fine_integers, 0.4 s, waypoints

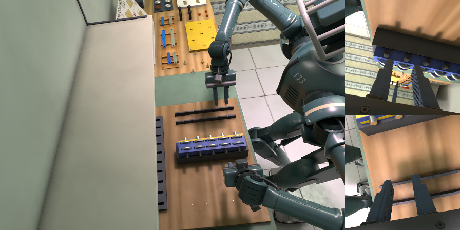R 377 33 140, -6 34 -94, 98 17 0, 28. L 327 314 137, 12 -72 -68, 98 17 0, 28. Base. Camera 397 777 969, 15 -62 -77, -99 -11 -11
37690,3331,14013,-18336,-21832,-3309,2800,32652,31438,13663,15616,18633,-6800,2782,0,0,0

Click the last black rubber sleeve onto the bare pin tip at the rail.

38349,2282,14455,-18354,-21857,-3293,2800,32962,32319,14383,15813,18794,-6697,2782,1,0,1
